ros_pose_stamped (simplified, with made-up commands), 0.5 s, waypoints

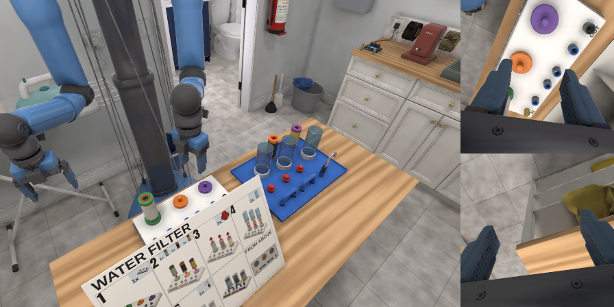R 352 -343 148, 0 0 -100, 0 100 0, 94. L 474 44 184, 3 -2 -100, 88 48 2, 56. Base. Camera 973 -104 727, -63 35 -70, 47 88 2
right_pose: {position: {x: 0.3516, y: -0.3432, z: 0.1477}, orientation: {x: 0.001, y: 1.000, z: -0.001, w: 0.001}}
right_gripper: {position: 0.0940}
left_pose: {position: {x: 0.4744, y: 0.0444, z: 0.1841}, orientation: {x: 0.509, y: 0.861, z: -0.001, w: 0.019}}
left_gripper: {position: 0.0565}
base: {forward: 0.0000, left: 0.0000, turn_left: 0.000}

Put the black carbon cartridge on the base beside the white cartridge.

right_pose: {position: {x: 0.3516, y: -0.3433, z: 0.1476}, orientation: {x: 0.001, y: 1.000, z: -0.001, w: 0.001}}
left_pose: {position: {x: 0.4416, y: 0.2389, z: 0.1787}, orientation: {x: 0.253, y: 0.967, z: 0.013, w: 0.037}}
base: {forward: 0.0000, left: -0.0002, turn_left: 0.000}
